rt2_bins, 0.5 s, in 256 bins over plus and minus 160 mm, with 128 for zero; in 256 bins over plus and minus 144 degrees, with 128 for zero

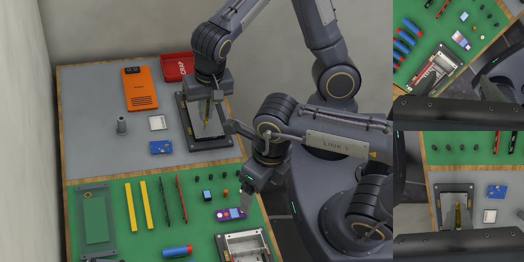R 402 -96 101, 0 0 -100, 97 24 0, 7. L 310 180 156, 0 0 -100, -68 -73 0, 88. Base. Camera 512 827 1069, -7 -67 -74, -100 5 4

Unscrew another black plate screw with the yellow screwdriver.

0 120 127 128 128 128 75 245 128 128 128 128 128 128 51 128 128 128
